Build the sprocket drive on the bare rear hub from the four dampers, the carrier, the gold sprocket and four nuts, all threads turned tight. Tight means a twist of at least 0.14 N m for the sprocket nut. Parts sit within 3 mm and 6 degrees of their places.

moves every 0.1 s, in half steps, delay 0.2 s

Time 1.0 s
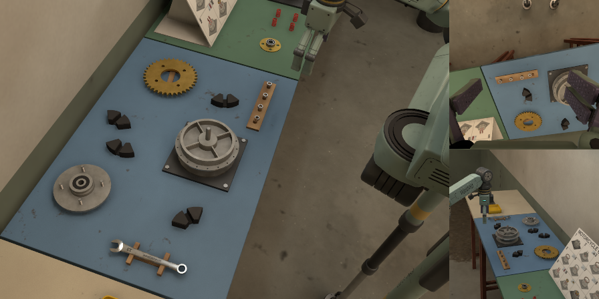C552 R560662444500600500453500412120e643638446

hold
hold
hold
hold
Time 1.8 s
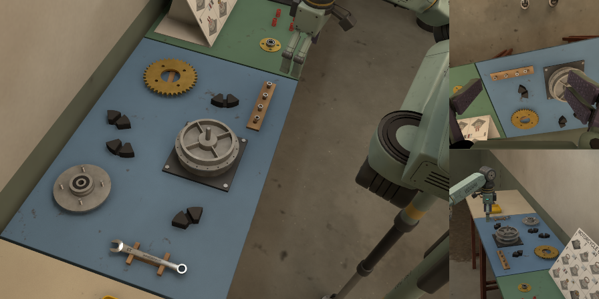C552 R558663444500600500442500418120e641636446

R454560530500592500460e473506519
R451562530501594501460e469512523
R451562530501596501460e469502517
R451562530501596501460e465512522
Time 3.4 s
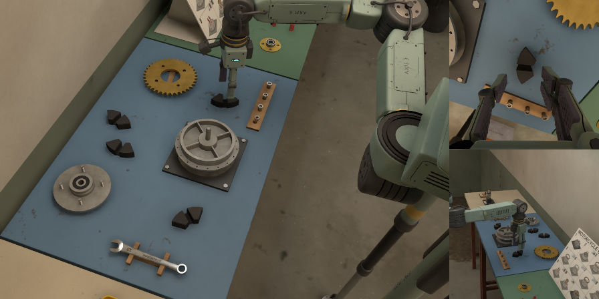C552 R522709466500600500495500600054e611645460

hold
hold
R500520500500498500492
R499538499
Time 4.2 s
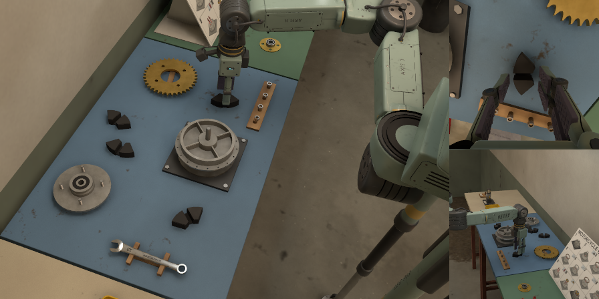C552 R521717467500600500498500600046e611648461

hold
hold
R500500500
R500500500500500500486
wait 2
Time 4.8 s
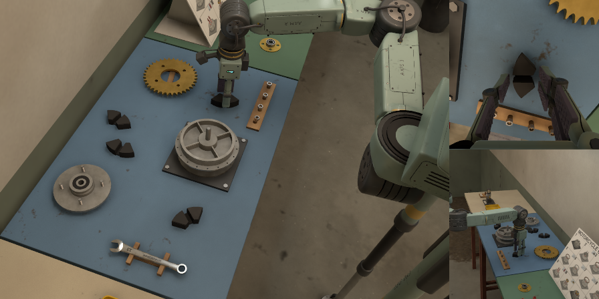C552 R521717467500600500498500600046e611649461

hold
hold
hold
hold
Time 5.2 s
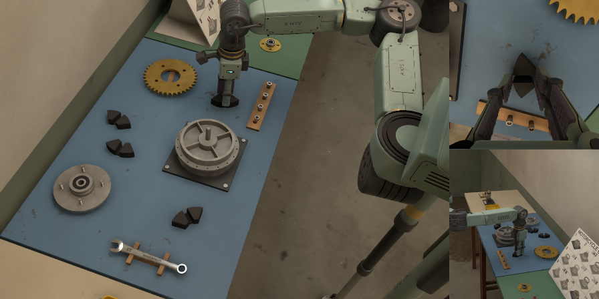C552 R521717467500600500498500600036e611649461

hold
R499474499
R497446492500502500500
R491428469500506500500
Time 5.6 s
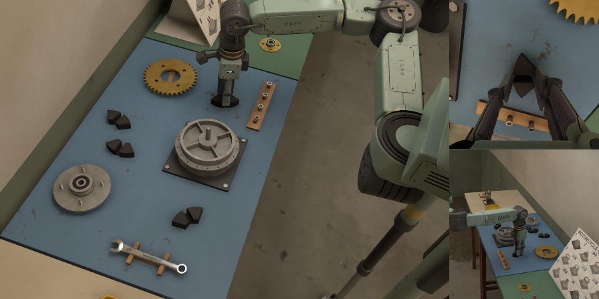C552 R521716466500600500498500600035e611648461

R485426444499510499500e486476494
R481434425499512499500e479490499
R477442418500516500500e475484497
R477448415500516500500e467472493
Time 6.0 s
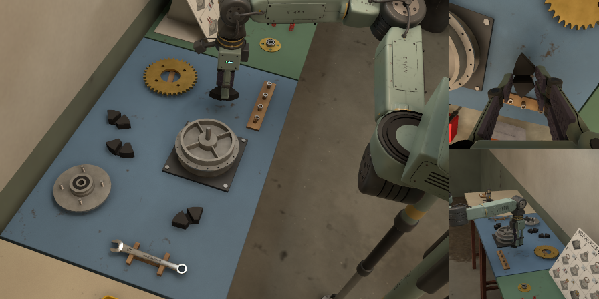C552 R518701456500600500504500600035e609643459

R476448413499516499500e462488499
R475452408497516500500e456492499
R474460410499516501500e453484493
R474470404500516500500e443494498
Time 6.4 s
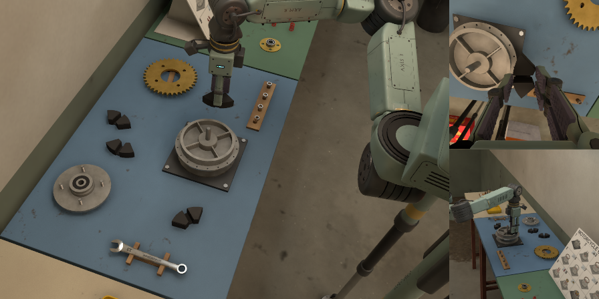C552 R514690438500600500516500599035e601639458

R475482403499516499500e438498498
R475498408499514499500e442492494
R477512418499514501500e445502493
R484532442499510501500e455532506
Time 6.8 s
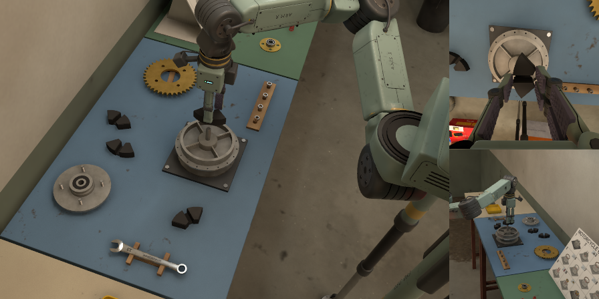C552 R508686418500600500527500596035e589637457

R490546468e470538510
R496550487e487530510
R500542497
R501526499
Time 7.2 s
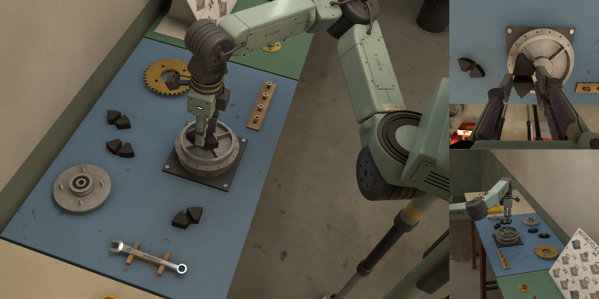C552 R506694410500600500531500595035e582642458

R501510501
hold
hold
hold
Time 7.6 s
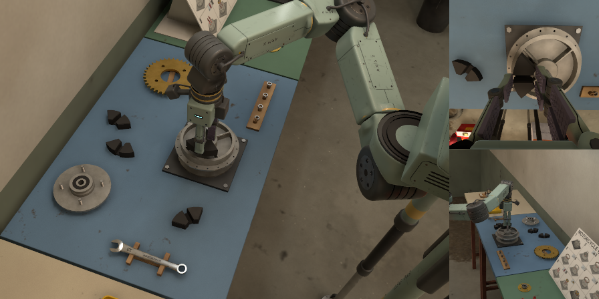C552 R506698410500600500531500595035e582644459

R499502501
R499506501500502500500
R499508501
R501506501
R501506501
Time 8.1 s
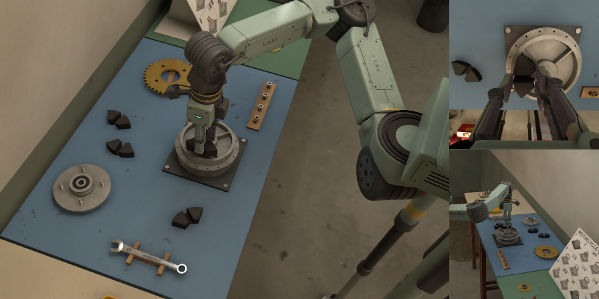C552 R506699410500600500532500595035e582644459

R500508500
R500510500
R500510500
R500510500
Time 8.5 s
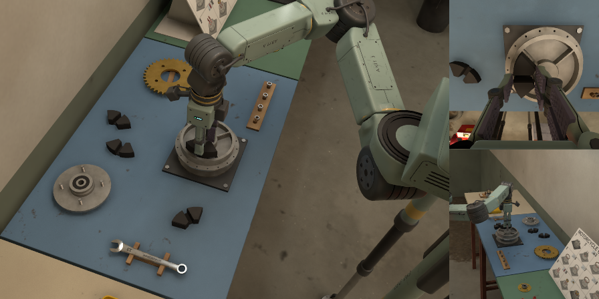C552 R506701410500600500532500595035e582645459

R500510500
R500510500
R500510500
R500510500
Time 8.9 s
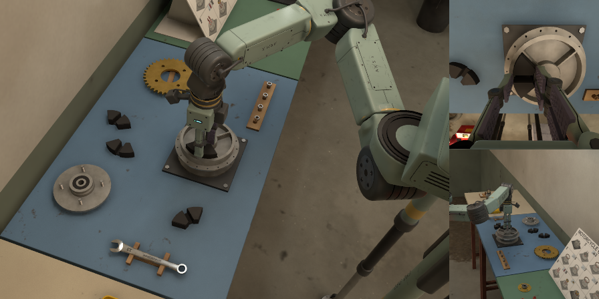C552 R506703410500600500532500595035e582646459

R500510500
hold
hold
hold
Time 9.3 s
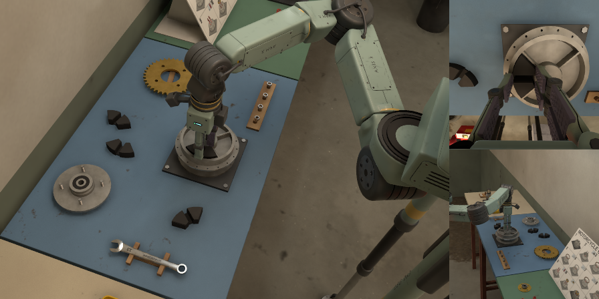C552 R506704410500600500532500595035e582647459

R500500500500500500510
R500500500500500500505
hold
hold
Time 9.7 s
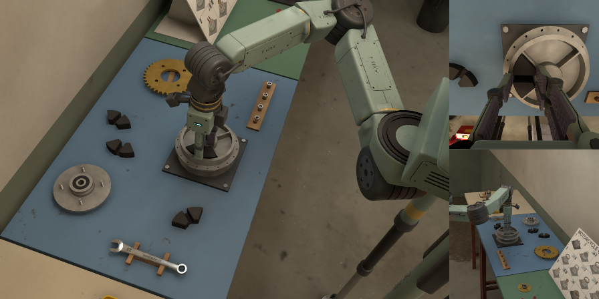C552 R506704410500600500532500595041e582647459

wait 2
R500470500
R499440501500496500500
R486426509500478500500
R469434520501456499500
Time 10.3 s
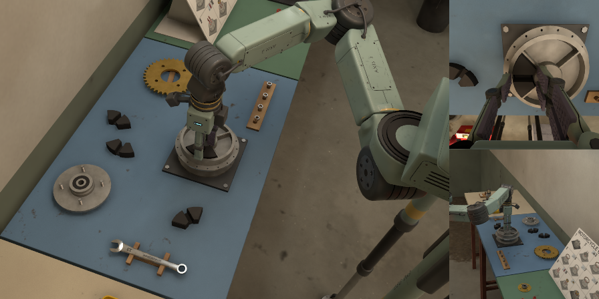C552 R506700410500600500532501595040e583644459

R451462530501434499500
R441492535500418500514
R438514537500410500500
R440522539500406500500e458526495
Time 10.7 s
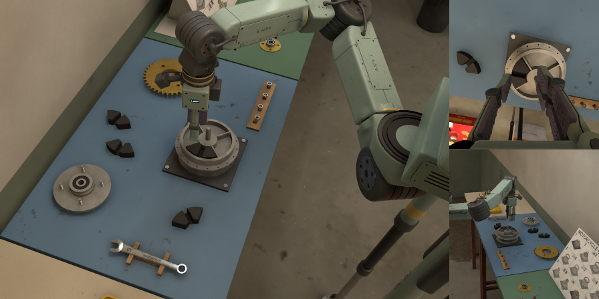C552 R499689415500600500496500600040e576645457

R441526537501406501500e466512492
R441526537501406501500e462516490
R440526536501410501500
R440528536500408500500
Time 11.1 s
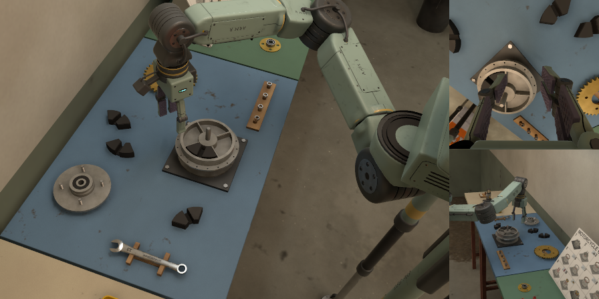C552 R486694423500600500435500576054e567650456

R441528537500408503500
R441528537500406503500
R441528537501408501500
R440528536501408501500
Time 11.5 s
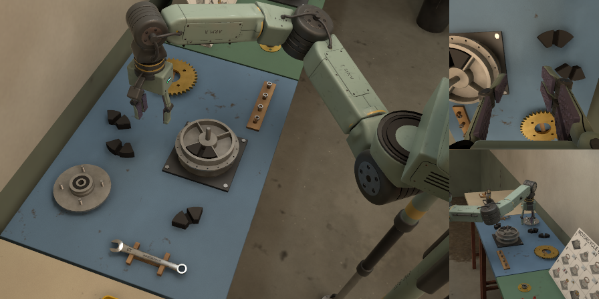C552 R474699430500600499402500520054e558656453

R440528536501406501500
R442528536501410501500
R447524534501416501500
R451522530501426501500
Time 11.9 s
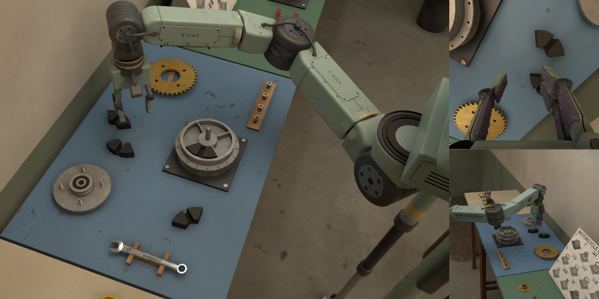C552 R461705438501600499411500455054e548660448

R462518522501442501500
R475512514501460501500
R486504509500480503500
hold
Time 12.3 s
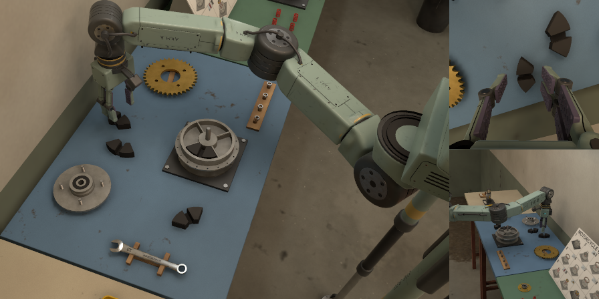C552 R452709443501600499442500419054e541662443

hold
R500500500
R500504500503500500492
R499520499
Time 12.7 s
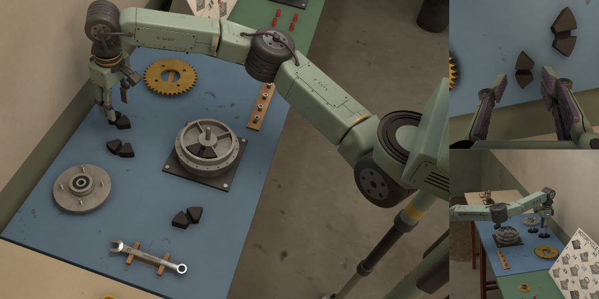C552 R451709444500600499446499416054e541662443

R497538500500498500500
R497542500
R499534501500500500500
R500518500
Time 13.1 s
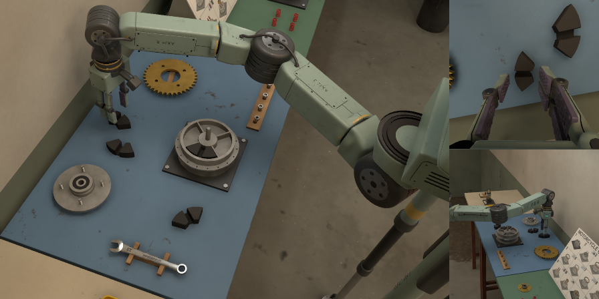C552 R451714444500600500447500415046e541665443

hold
hold
hold
R500500500500500500486
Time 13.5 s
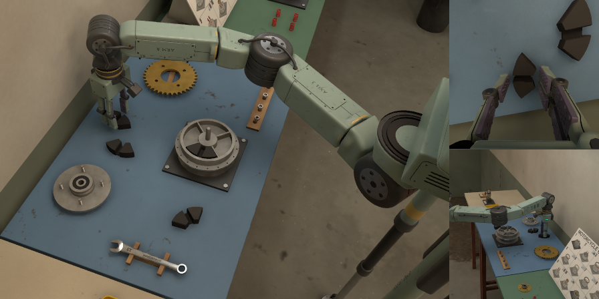C552 R451718444500600500447500415046e541666443

hold
hold
hold
hold
hold
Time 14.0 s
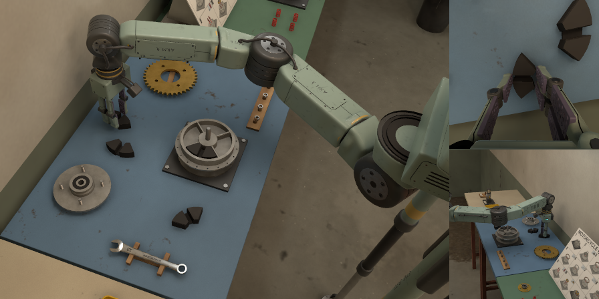C552 R451718444500600500447500415036e541666443

hold
hold
R508474497
R523448494500498500500
R551436488500494500500
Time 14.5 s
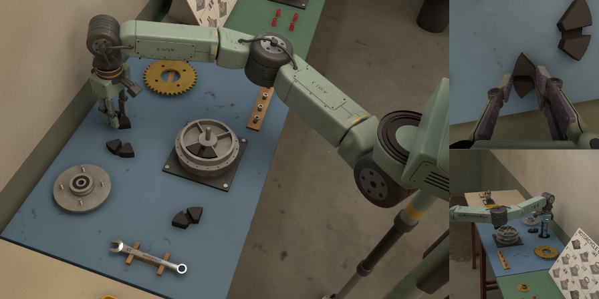C552 R451717444500600500447500415036e541665444

R580446481500490500500
R595454478500490500500
R599456476499490499500e582472542
R597456475497488497500e581460532
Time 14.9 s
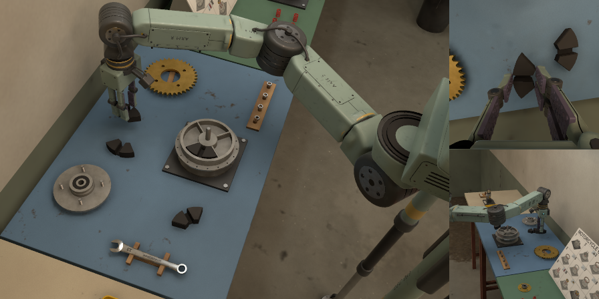C552 R463706441499600502451501413036e554660452

R596456476497488497500e577462525
R597456478499490499500e579470522
R599454476499490499500e588450513
R596456476499488499500e584448506
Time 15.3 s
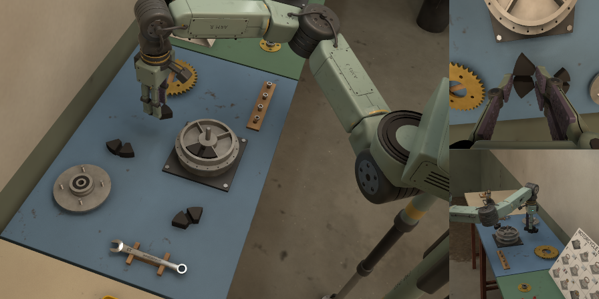C552 R483697436499600501458501409036e572652458

R596460476499488496500
R592474478499490496500
R583492481499492499500
R555520487
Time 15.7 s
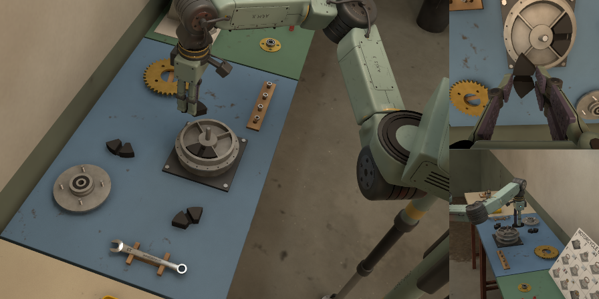C552 R503688432499600501465501406036e589645460

R523546494499498499500
R504556499
R500548500
R501526499
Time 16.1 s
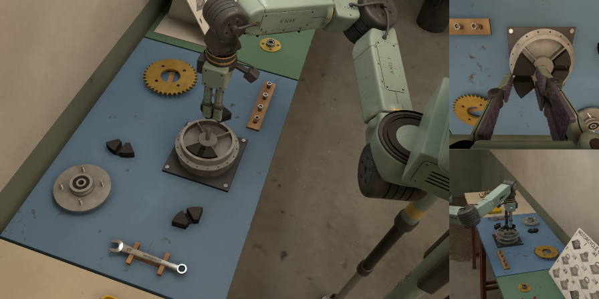C552 R513694429500600501468501405036e596649462

R500510500
hold
hold
hold
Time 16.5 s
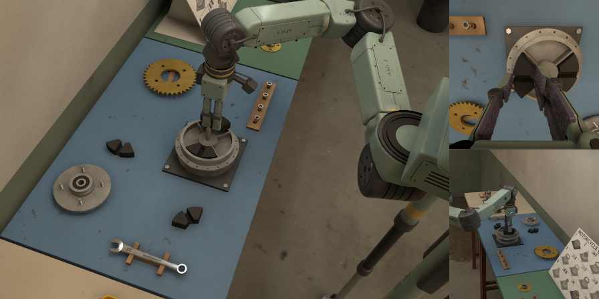C552 R513699429500600501468501405036e596651462

R499502499
R499506499
R499508499499498499500
R499508499
R497508500
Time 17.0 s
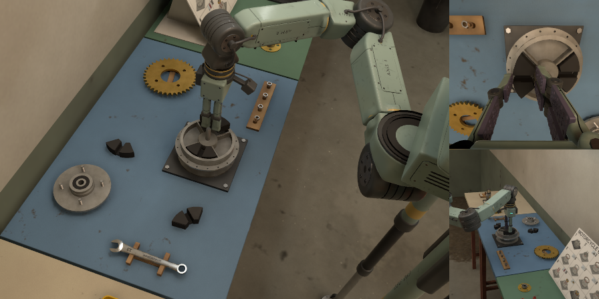C552 R513700429500600500468500405036e596652462

R499510499
R500510500
R500510500
R500512500
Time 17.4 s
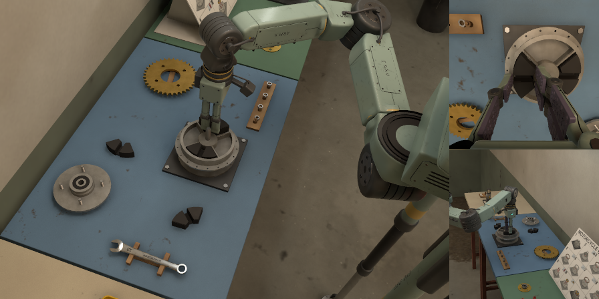C552 R512701429501600500469500405036e595653463

R500512500
R500512500
R500510500
hold
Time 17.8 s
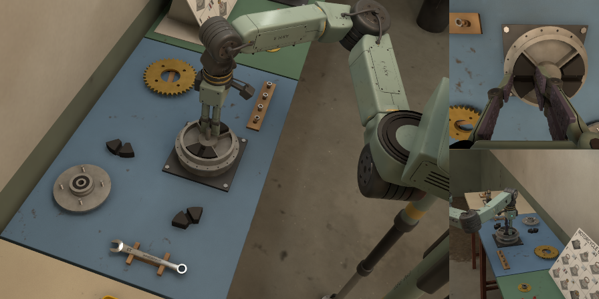C552 R512704429501600500469500405036e595654463

R500502500
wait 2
R500500500500500500510
R500500500500500500505
hold
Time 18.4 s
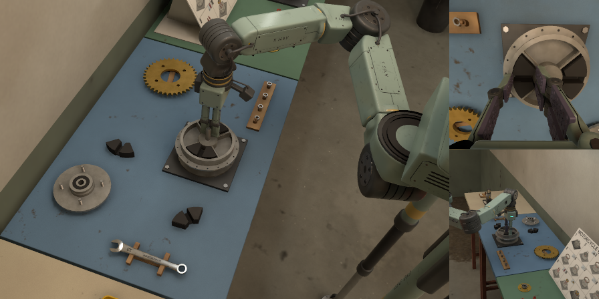C552 R512705429500600500469500405036e595654463

hold
hold
hold
R500468500
R496438499
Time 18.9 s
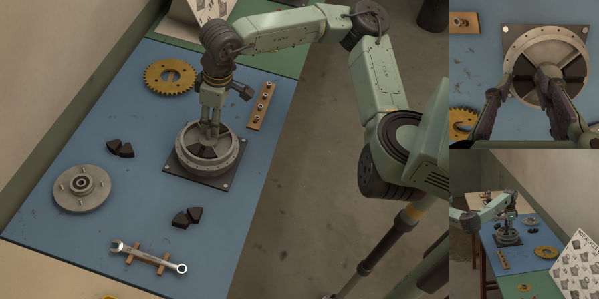C552 R512705429500600500469500405041e595654463

R470424496
R441434492
R412470487500502500500
R397504483500502500513
